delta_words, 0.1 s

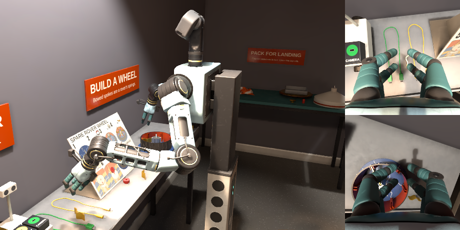R -150 610 1795, -27 93 25, 14 -22 97, 20, tips 19 -18 131, 19 18 131, -19 18 131, -19 -18 131. L -355 606 1010, -51 82 26, 46 1 89, 19, tips 19 17 131, 19 -18 131, -19 -18 131, -19 18 131. Base. Camera 762, 1 30 95, 100 -2 0

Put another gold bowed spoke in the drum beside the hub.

R left 3 up 7 away 25 tipaway 3 cw 3 tipleft 10t500500500i500501500m500500500r500500500 L left 9 down 4 away 16 tipaway 3 cw 9 tipleft 3 open 1t500500500i500500500m500500500r500500500 B500500500
